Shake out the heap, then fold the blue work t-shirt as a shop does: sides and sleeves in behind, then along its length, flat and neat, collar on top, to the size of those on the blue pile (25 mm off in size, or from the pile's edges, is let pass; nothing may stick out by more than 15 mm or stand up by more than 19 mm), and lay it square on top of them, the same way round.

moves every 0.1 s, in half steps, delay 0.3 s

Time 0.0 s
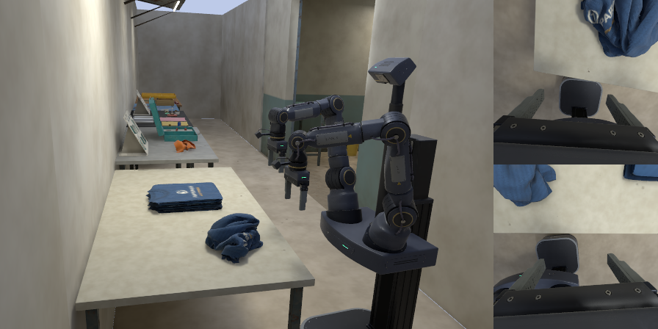C514 R537612669500600500467500594110e602546712 L550622587500600500467500594110e624547569

hold
R494496506 L496498501
R482492516 L490494504
R465486527500502500500 L480488509
R451478539 L473482513
R438472549500502500500 L466480515
R430468555500502500500 L462478516
R426466559500504500500 L458476518
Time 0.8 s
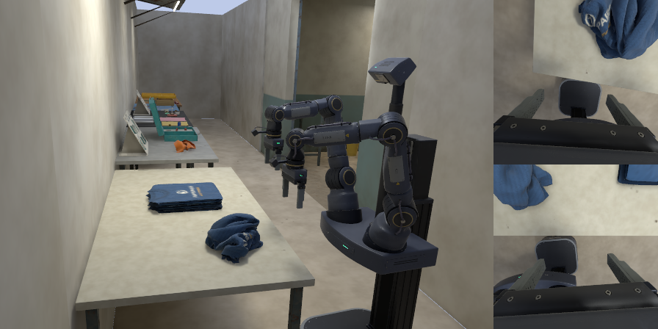C514 R532610673500600500468500595110e601546711 L547620588500600500467500594110e622548569

R424466560 L456474519
R426468559501504501500 L458474518
R427468558 L461476517
R423466559501504501500 L458474518
R423466559 L456474519
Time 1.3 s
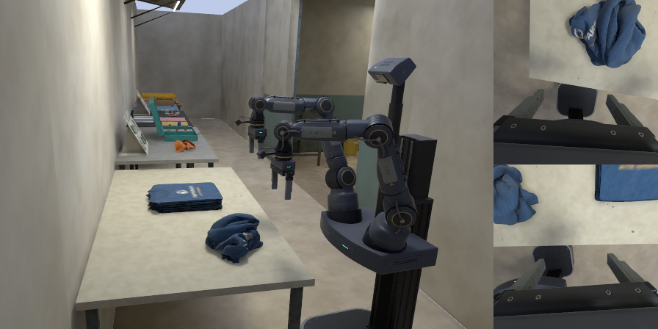C514 R513601687501600499470501595110e590547707 L536614592500600500467500594110e613550573

R430468555 L461476517
R437470550501502501500 L466480515
R445474545500504500500 L469480512
R462484530e432552478 L473482510
R485494513e467526479 L476486510
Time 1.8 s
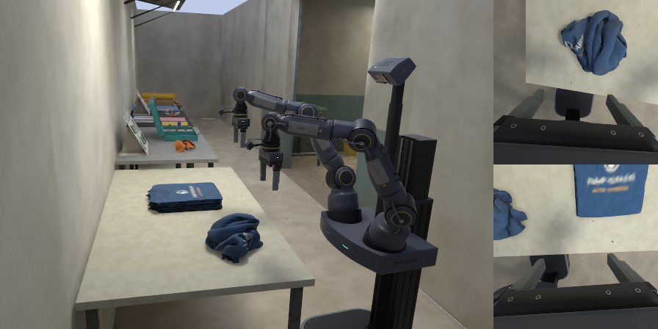C514 R494593702500600500472500596110e571555702 L525607597500600500467500594110e602555579

Re493504487 L480486509
R501498499501500501500 L483488509
L490492504
hold
hold
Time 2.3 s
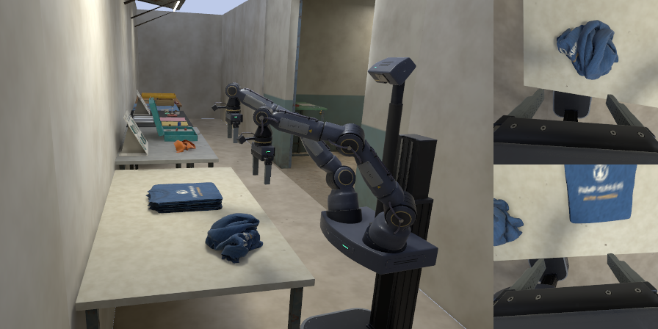C514 R487590707501600500473500596110e557564698 L518603599500600500467500594110e594561584

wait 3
R506500500
L504500501
R506498500
hold
hold
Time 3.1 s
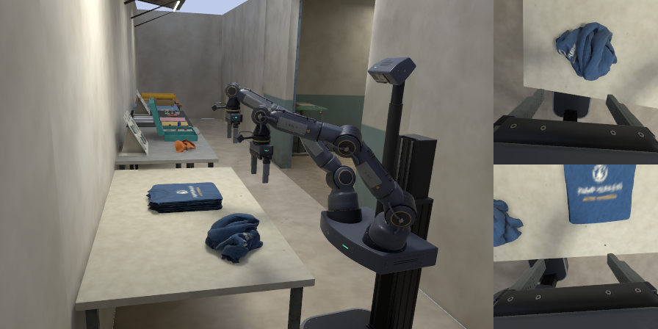C514 R487590707500600500473500596110e557564698 L517603600500600500467500594110e592562585

L503504491500506500500
L503510483500512500500
L501516473500518500500
L501520467500524500500
L501522462500530500500
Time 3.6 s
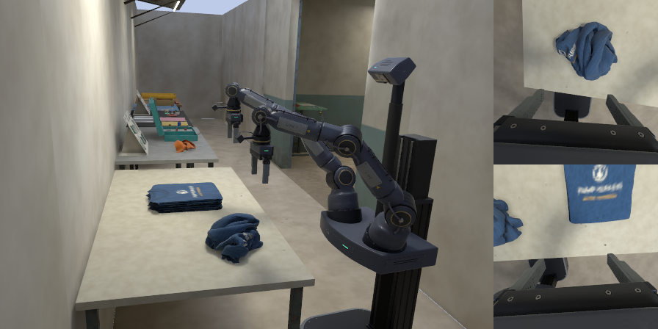C514 R487590707500600500473500596110e558564698 L517603599500600500469500595110e592562585

L502524458500532500500
L501526456500534500500
L499526455501534501500
R503500500 L499526455501534501500
L501526456499532501500
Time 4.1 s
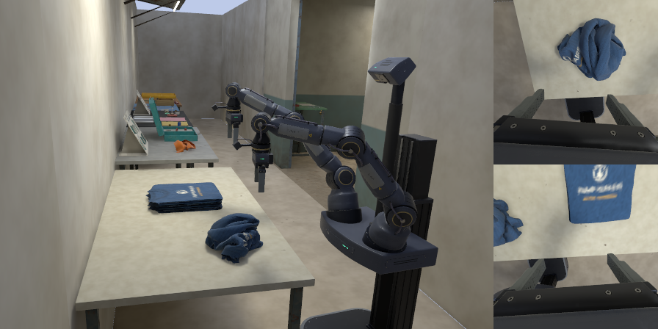C514 R487590707500600500473500596110e558564698 L517609590500600500493500600110e593562579

L501526456499534501500
L502528455500534500500
L501526456500534500500
L499526458500534500500
L499526455500534500500
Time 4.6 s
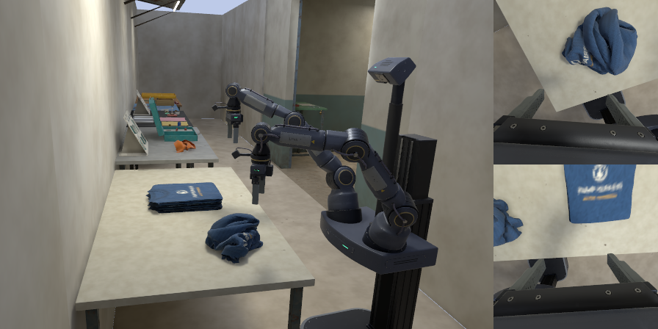C514 R487590707500600500473500596110e558563698 L516616578500600500524500597110e594563572

L499528455500532500500
L501528456499532501500
L499526458499532501500
L499524455500534500500
L499526455500534500500
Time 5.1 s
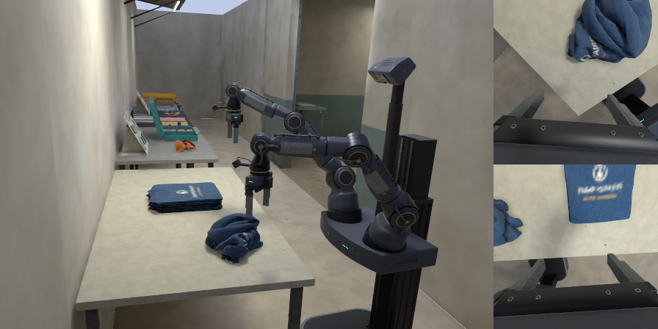C514 R487590707500600500473500596110e558563698 L516623566500600500552500585110e594565565

L501526456500534500500
L501526456500534500500
L499526458500530500500
L500522463499526501500
L501516473499522501500
